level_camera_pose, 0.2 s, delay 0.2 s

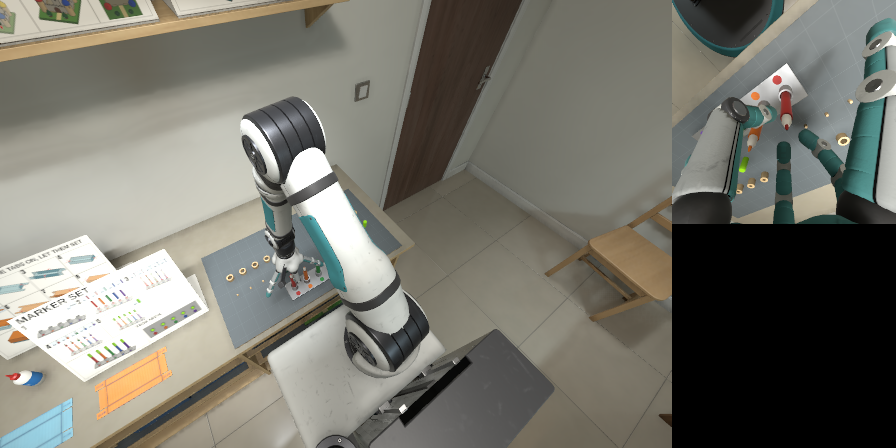R -162 857 419, 0 100 0, -55 0 84, 37, tips 0 -26 146, 108 -35 133, 15 21 146, -16 21 146, -106 -34 135. Base. Camera 1000, 0 80 60, 100 0 0
R460714355500600500445500584037t500500500i500500500m500500500r500500500l500500500 B500500500

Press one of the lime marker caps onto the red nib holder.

R470708372500600500445500584038i505499496m501500499r499501500l494498495
